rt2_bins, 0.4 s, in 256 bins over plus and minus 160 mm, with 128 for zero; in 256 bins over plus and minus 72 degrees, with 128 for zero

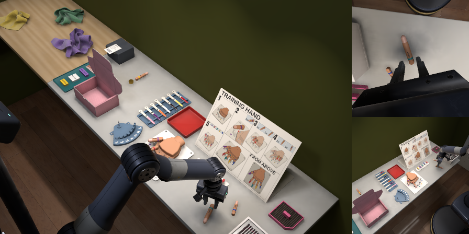R 577 -44 52, 1 -1 -100, -52 85 -1, 33. Base. Camera -1 -708 1444, 37 59 -72, 84 -54 -1

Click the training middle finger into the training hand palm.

0 130 127 101 128 128 129 179 128 128 128
